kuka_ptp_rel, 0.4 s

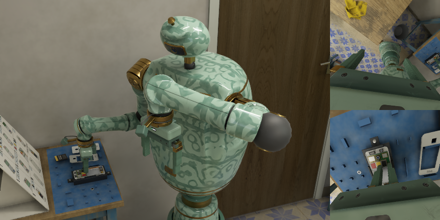R joints -21 20 25 124 71 -124 62, 246 -424 43, 6 -4 -100, -46 -89 0, 15. L joints 126 47 -91 118 -104 121 -148, 368 184 436, 0 0 -100, 0 -100 0, 110. Torso joints 356. Base. Camera 1017 880 1074, -62 -64 -45, -72 69 -1

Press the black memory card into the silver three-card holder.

R: PTP_REL {A1 2.30, A2 2.93, A3 -0.88, A4 -1.43, A5 6.86, A6 -6.28, A7 5.94}
L: PTP_REL {A1 -0.03, A2 -0.07, A3 -0.04, A4 -0.10, A5 -0.02, A6 -0.01, A7 -0.04}
